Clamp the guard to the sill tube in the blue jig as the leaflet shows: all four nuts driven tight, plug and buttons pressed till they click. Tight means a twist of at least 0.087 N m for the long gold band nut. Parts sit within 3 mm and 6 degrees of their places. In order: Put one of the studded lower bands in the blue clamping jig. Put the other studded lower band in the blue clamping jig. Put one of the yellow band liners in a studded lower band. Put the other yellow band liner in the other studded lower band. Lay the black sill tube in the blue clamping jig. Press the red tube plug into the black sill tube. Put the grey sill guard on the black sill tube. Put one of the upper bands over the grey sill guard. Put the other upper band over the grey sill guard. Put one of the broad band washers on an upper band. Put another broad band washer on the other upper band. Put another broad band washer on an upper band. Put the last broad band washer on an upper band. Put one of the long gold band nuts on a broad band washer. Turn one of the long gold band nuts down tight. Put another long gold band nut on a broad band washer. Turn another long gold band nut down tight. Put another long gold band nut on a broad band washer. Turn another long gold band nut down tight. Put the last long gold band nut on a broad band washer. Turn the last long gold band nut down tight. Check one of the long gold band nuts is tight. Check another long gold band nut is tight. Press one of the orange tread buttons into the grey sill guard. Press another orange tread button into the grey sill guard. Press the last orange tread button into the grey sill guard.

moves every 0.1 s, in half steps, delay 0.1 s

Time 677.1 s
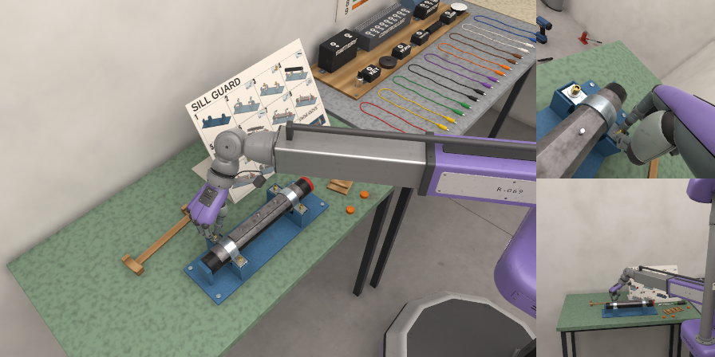C548 R468716392500600500439500421000t515541621i516560621m507533570r492529564l483531556e507664411

R502496498500508502500
hold
R502496498500504500500
R502496498500504500500
R502496498500504500500
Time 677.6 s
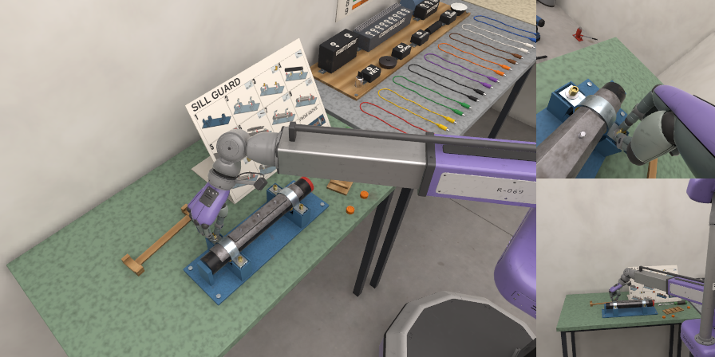C548 R468716392500600500436500423000t515541621i516560621m507533570r492529564l483531556e508664410

R502496498500504500500
R500496498500504500500
R502496498500506500500
R502496498500508500500
R502498500500500500500
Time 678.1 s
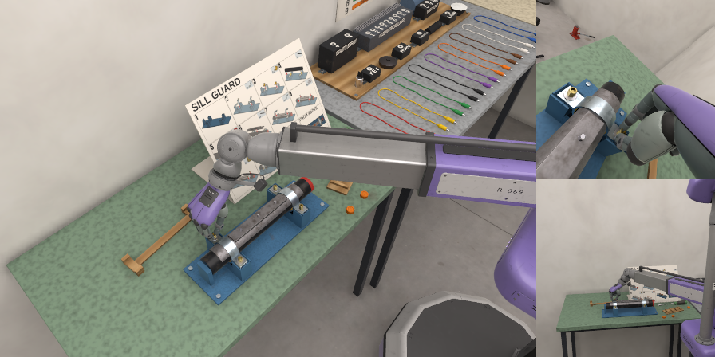C548 R468716392500600500433500426000t514541621i516560621m507533570r492529564l483531556e508664409

hold
hold
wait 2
R502496500500504500500
R500496500500506502500
R500496500500508502500t510532480
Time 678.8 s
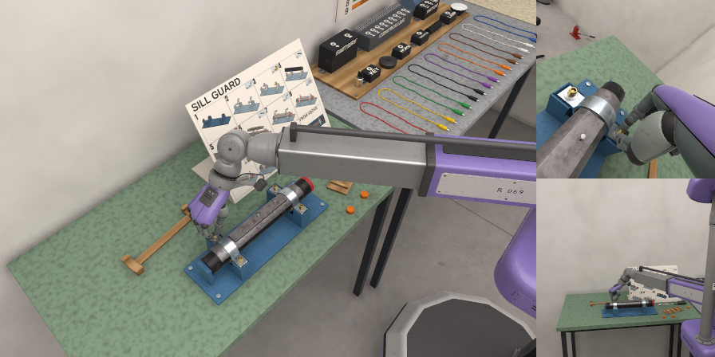C548 R468716392501600500433501425000t515541620i516560621m507533570r492529564l483531556e508664410

R502496500500510500500
R502496500500510500500
R502496500498510500500
hold
R502496500500504500500
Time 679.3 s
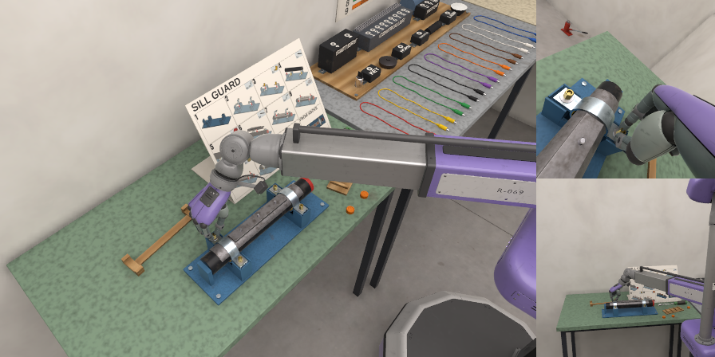C548 R468716392500600500428500430000t516541621i516560621m507533570r492529564l483531556e510664409

R502496500500504500500
hold
R502496500500504502500
R502496498500504502500
R502496498500506500500
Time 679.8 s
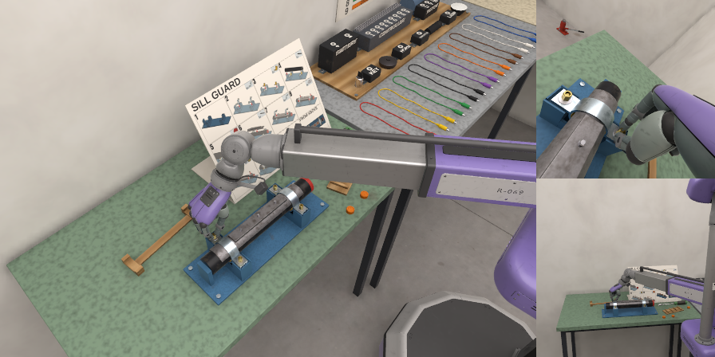C548 R468716392500600500426500432000t517541621i516560621m507533570r492529564l483531556e511664408

R502496498500508500500
hold
R502498500500498500500t506532480
hold
hold
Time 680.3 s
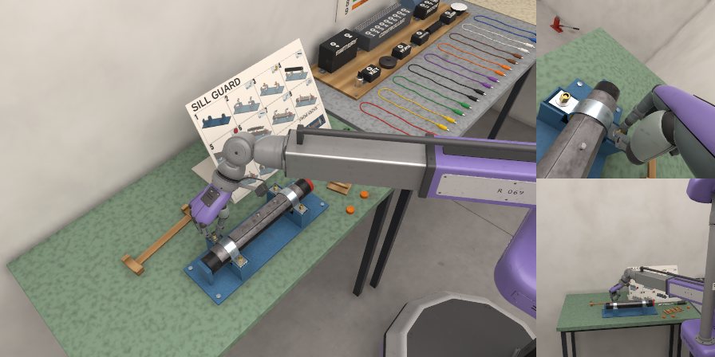C548 R468716392500600500424500435000t517541621i516559621m507533570r492529564l483531556e511664408

hold
hold
R502496500500504500500
R504496497500508500500
R504496497500510500500
R502496498500510500500
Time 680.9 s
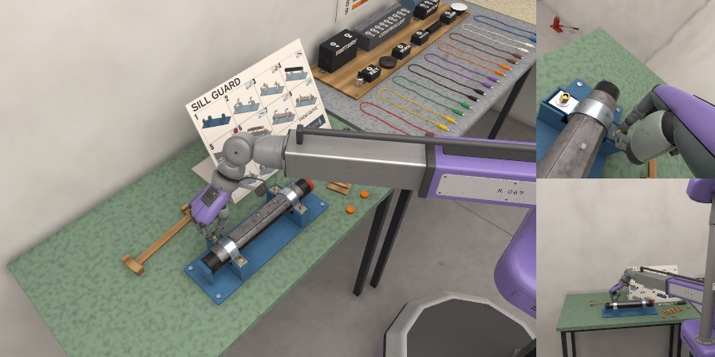C548 R468716392500600500423500436000t517541621i516559621m507533570r492529564l483531556e511664408

R502496500500508500500
R502496500500508502500
R502496500500508502500
R502496498500510500500
R502496498500510500500
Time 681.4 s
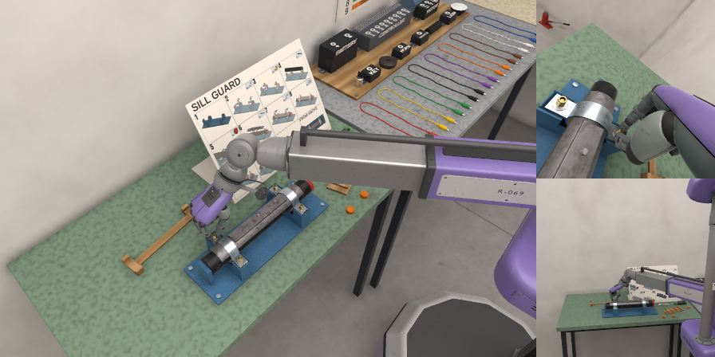C548 R468716392500600500419500442000t517541621i516559621m507533570r492529564l483531556e513664406

R502496498500510500500
R502496498500508500500t505532480
R502496500500508500500
R502496500500508500500
R502496500500510502500
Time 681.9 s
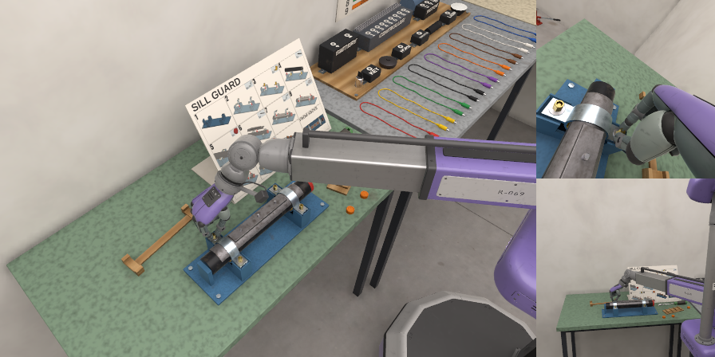C548 R468716392500600500415500448000t517541621i516559621m507533570r492529564l483531556e514664405

R502496500500510502500
R502496500500510500500
R502496500500508500500
R502496500500508500500
R502496500500508500500
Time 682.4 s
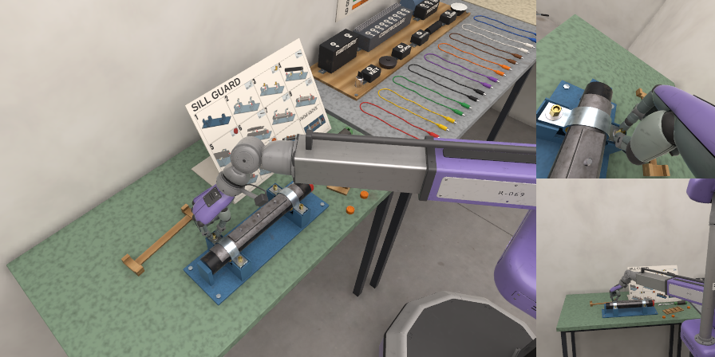C548 R468716392500600500411500454000t517541621i516559621m507533570r492529564l483531556e516664404

R502496500500510500500
R502496500500510500500
R502496500500510500500t504532481i506470486
R502496500500508500500
R502496500500508502500
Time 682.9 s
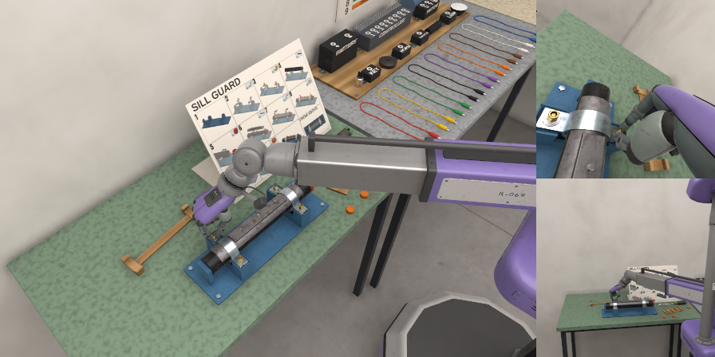C548 R468716392501600500408500461000t516541621i516559621m507533570r492529564l483531556e517664402

R502496500500510502500
R502496500500510500500
R500496500500510500500
R500496500500508500500
R502496500500508500500
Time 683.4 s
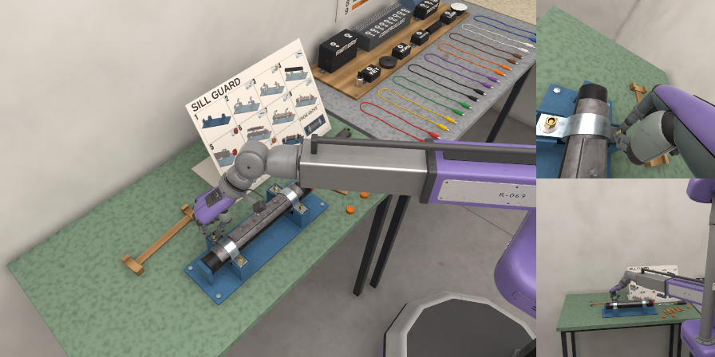C548 R468716391500600500405500468000t515540621i516559621m507533570r492529564l483531556e518664400

R502496500500508500500
R502496500500508500500
R500496500500510500500
R500496502500510502500
R502496502500508502500
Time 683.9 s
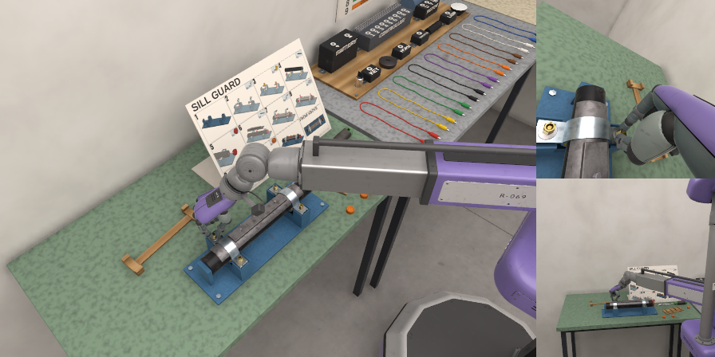C548 R468716391501600500403500475000t514540621i516559621m507533570r492529564l483531556e519664399

R502496502500508500500t507533479
R502496502500508500500
R502496502500506500500
hold
hold
